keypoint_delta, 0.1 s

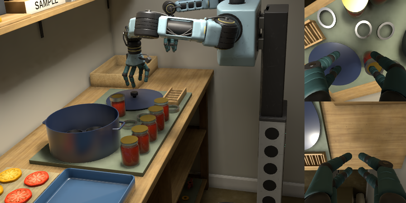R 68 568 2196, 0 100 0, 31 0 95, 13, tips 19 -14 131, 19 14 131, -19 14 131, -19 -14 131. L -107 599 1773, -1 100 1, -66 0 -75, 64, tips 19 40 131, 19 -40 131, -19 -40 131, -19 40 131. Base. Camera 777, -2 37 93, 100 6 0

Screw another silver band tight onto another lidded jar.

R500500500502500504499500496t500500500i500500500m500499500r500500500 L541503505546501482454501514t500500500i500500500m500500500r500500500 B500500500
